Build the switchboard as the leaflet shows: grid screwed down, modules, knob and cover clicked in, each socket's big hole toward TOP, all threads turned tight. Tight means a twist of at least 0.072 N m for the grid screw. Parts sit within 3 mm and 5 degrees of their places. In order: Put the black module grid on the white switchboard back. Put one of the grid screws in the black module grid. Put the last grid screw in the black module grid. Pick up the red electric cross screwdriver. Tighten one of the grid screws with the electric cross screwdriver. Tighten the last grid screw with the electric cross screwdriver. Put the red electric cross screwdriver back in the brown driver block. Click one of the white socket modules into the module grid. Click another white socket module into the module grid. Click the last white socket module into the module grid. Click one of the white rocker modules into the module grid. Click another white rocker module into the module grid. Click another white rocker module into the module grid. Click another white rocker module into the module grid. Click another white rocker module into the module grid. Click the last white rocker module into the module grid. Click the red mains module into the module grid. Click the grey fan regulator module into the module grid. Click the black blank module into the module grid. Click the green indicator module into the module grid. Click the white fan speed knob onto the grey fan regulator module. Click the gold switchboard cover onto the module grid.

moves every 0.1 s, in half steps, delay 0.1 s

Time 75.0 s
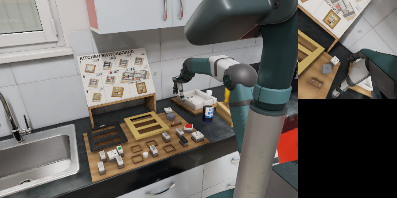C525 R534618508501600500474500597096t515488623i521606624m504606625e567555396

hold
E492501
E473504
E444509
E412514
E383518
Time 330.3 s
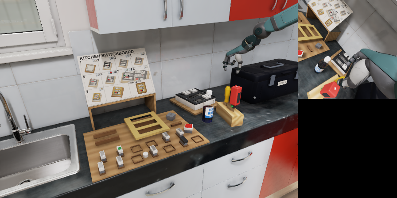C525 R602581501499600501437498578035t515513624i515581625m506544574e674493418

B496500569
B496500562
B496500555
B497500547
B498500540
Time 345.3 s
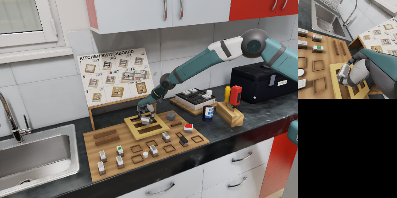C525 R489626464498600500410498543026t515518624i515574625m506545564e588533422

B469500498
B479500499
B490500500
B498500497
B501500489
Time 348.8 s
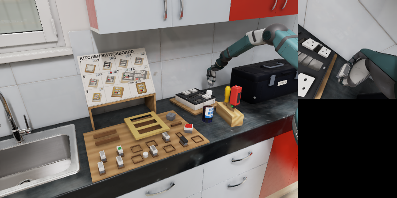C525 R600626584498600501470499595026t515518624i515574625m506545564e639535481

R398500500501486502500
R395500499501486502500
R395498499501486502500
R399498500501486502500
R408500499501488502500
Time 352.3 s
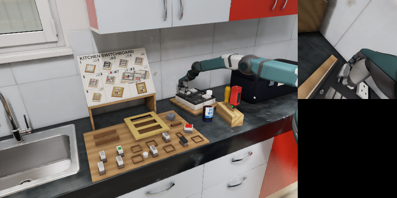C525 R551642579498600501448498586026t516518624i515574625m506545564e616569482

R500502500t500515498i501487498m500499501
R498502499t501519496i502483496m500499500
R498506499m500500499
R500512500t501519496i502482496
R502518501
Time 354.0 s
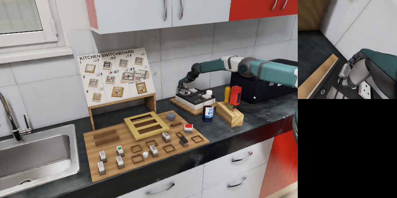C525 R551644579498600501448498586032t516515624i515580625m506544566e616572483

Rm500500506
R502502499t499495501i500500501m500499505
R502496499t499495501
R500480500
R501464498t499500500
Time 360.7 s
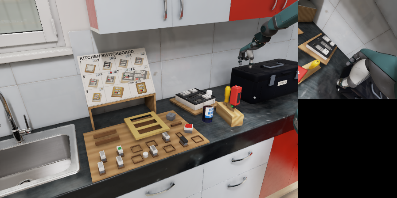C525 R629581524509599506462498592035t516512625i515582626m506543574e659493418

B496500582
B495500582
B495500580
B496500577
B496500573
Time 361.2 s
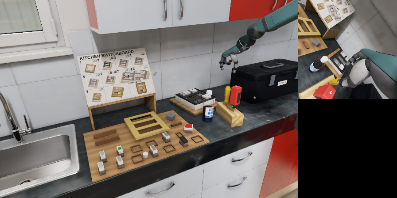C525 R598581505507599508436498577035t516512625i515582626m506543574e658493412

B496500567
B497500559
B498500550
R500500500 B498500540
B498500530
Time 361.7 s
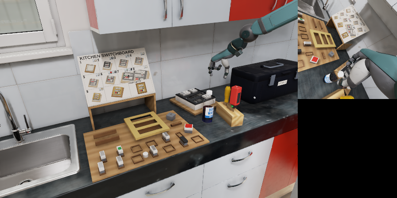C525 R579581485505599509421498561035t516512625i515582626m506543574e658493407

B498500520
R499500502 B499500509
R499500502
hold
hold
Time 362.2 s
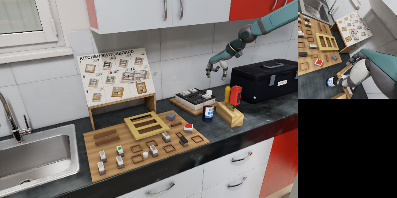C525 R576581480505599510418498557035t516512625i515582626m506543574e659494406

B500500500
B504500500
B510500501
B519500500
B527500500
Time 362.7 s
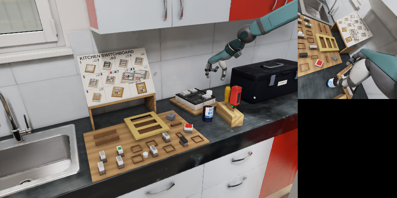C525 R574581479504599510418498557035t516512625i515582626m506543574e657493405

B536500500
B543500501
B549500501
B555500501
B561500501
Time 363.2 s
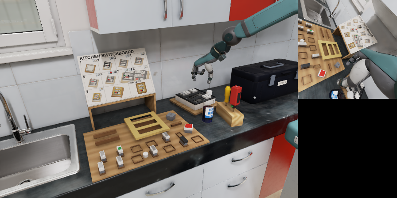C525 R554581470504599510418498557035t516512625i515582626m506543574e639493398

B565500502
B568500502
B571500503
B573500503
B574500503
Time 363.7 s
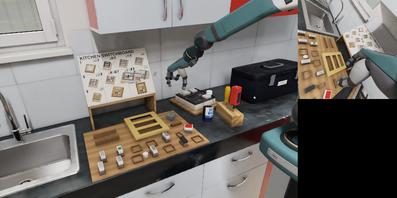C525 R521581455504599510417498556035t516512625i515582626m506543574e608493383

B574500502
B572500502
B569500503
B566500503
B562500502
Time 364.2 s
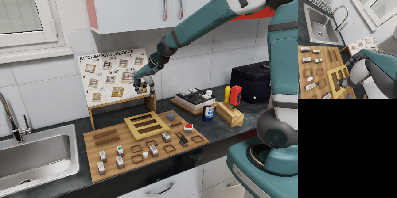C525 R485581438504599510417498556035t516512625i515582626m506543574e573493368

B557500502
B551500502
B544500502
B537500501
B530500501
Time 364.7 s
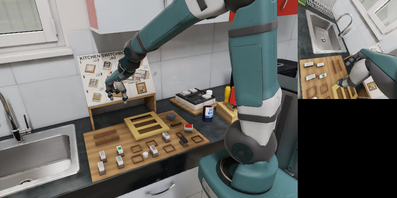C525 R460581426504599510417498555035t516512625i515582626m506543574e547493355

B522500500
B513500500
hold
hold
hold
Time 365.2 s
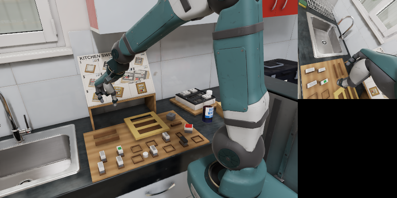C525 R453581422504599510417498555035t516512625i515582626m506543574e537493351

hold
R502502501
R513512514500504500500
R526524530500510500500
R540538547500514500500
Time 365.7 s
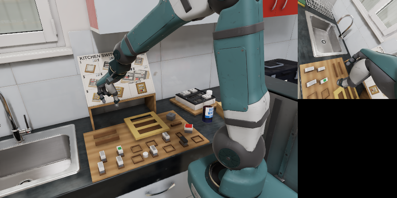C525 R455583424504599510418498557035t516512625i515582626m506543574e537494351

R553548561500518500500
R561552566500520500500
R568554567500522500500
R572556564500522500500
R576556562501522498500
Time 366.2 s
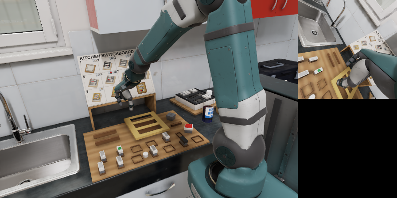C525 R469596440506599508429498570035t516512625i515582626m506543574e534495358

R578554559503520499500
R583554552503520499500
R586554547500522500500
R590554542500522500500
R592556539501522498500
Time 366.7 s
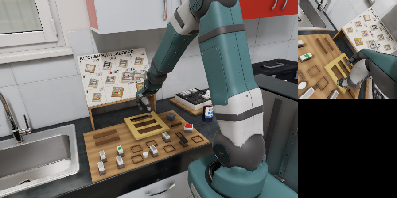C525 R489610453507599507444498583035t516512625i515582626m506543574e533498369

R593554535501522498500
R592550529501520498500
R588548524501520498500
R570538519500516500500
R550526515500512500500
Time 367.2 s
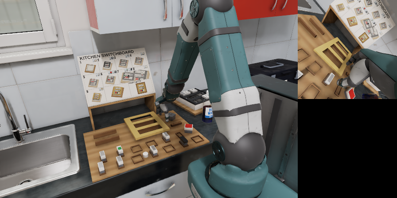C525 R510624460509599505460499592035t516512625i515582626m506543574e536502379

R529514508
hold
R504500501
hold
hold
hold
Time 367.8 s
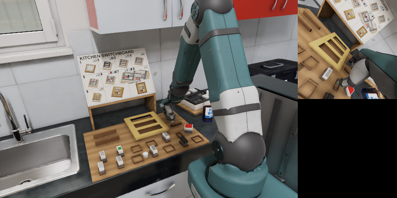C525 R515626462509599505464499593035t516512625i515582626m506543574e537503383

hold
hold
hold
R501500498
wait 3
R496522499
R490546500500498500500
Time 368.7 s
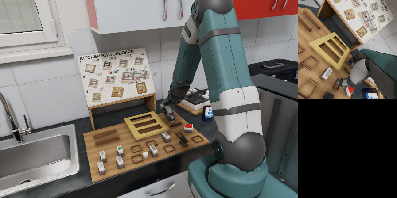C525 R515626462509599505464498593035t516512625i515582626m506543574e537503383

R484568501
R482578502502496501500
R484570501
R488552499
R494526498
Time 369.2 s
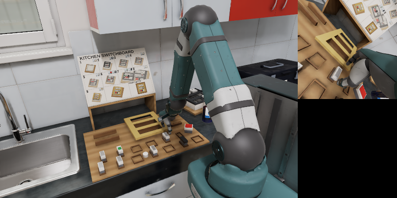C525 R512644462509599506461498592035t516512625i515582626m506543574e533512395

hold
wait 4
R500500500
hold
hold
R499514502
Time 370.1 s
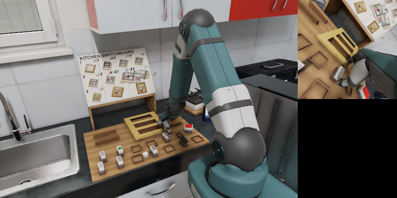C525 R511646462508599506461498592035t516512625i515582626m506543574e532514398

R499528502498500499500
R499534502
R500532500
R500518500
R500506500
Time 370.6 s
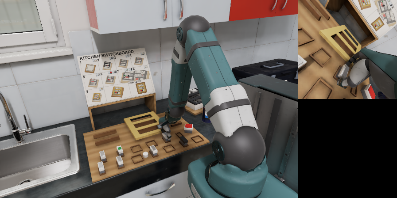C525 R511653462509600505461499592035t516512625i515581626m506543574e530518402

Ri500500499
hold
Rt500504500i500494500
Rt500510499i500495500
Ri500495500
Rt500504500i500495500
Rt500497500
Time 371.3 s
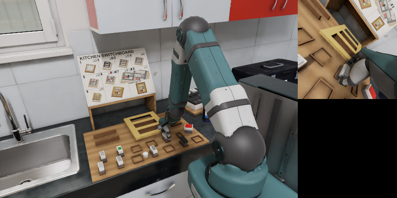C525 R511653462509600505461499592027t515518624i515576625m506543574e530519402

Rt500501500i500498500
Rt500507499i500496499m500500498
Rt500509499m500500497
Rt500509499i500495499m500500497
Rm500500497
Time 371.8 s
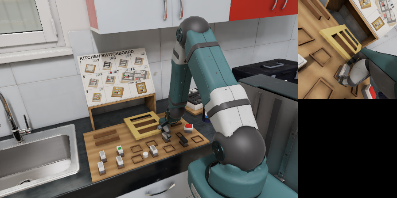C525 R511653462509599505461499592026t515518624i515574625m506543572e530519402

R500498500i501494499m500500497
R500492500m500500497
R500480500
R500460500t500507499m500500497
R497442501
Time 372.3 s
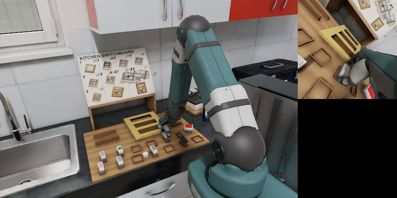C525 R511651462509599505461499592025t515519624i515575625m506543568e531518401

R490428500500498500500
R478426504500494500500t501507499m500501498
R443446509500488500500
R410470514500482500500
R389488516500480500500
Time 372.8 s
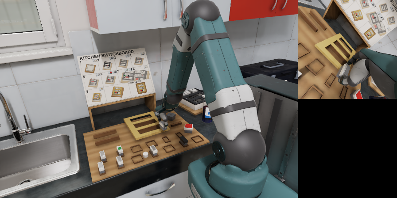C525 R506635463508599506457498590026t515519624i516575625m506544565e531509390

R383494514500480500500
R382494509500480500500
R383494504500480500500
R380494498500480500500
R380494490500480500500
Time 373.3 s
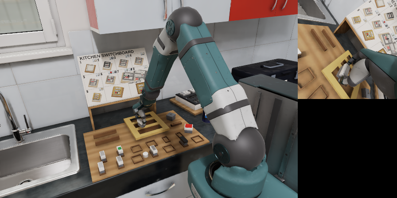C525 R477632467508599507441499581026t515519624i516575625m506545564e520513392

R382492484502480501500
R384492478502480501500
R384492471501482503500
R385492467499482502500
R388492462500482500500
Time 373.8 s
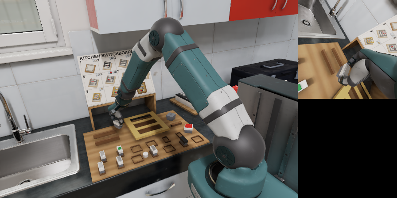C525 R446631463506599508427499569026t515519624i516575625m506545564e508519391

R391492457502480501500
R393490451502482501500
R395490445500482500500
R398492440500482500500
R401492436501482503500
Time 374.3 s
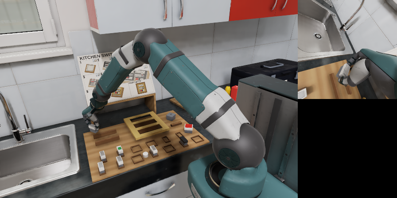C525 R419628451505599509417499555026t515519624i516575625m506545564e496525387

R403492436501484503500
R410492440500484500500
R426494452500486500500
R447494464
R473496479501496503500
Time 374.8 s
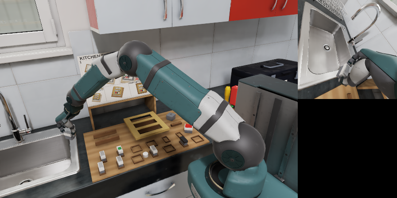C525 R395627437504599510409499542026t515519624i516575625m506545564e486531381

R491498492
hold
hold
hold
hold
R500500500
